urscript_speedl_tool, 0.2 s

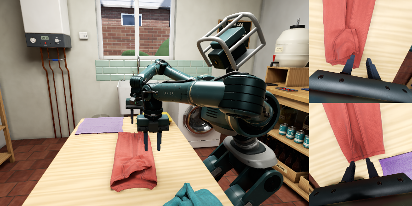R -92 345 920, -3 100 -1, -100 -3 -9, 32. L -4 332 616, 0 100 0, 100 0 8, 35. Base. Camera 1230, 0 26 97, 100 -1 0

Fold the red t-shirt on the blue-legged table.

speedl(in_tool([-0.005, -0.010, -0.001, -0.13, 0.08, 0.33]), a=5) # right
rq_move(180) # right
speedl(in_tool([0.059, -0.070, 0.000, 0.00, -0.01, 0.36]), a=5) # left
rq_move(174) # left
set_base([0.000, 0.000, 0.00])
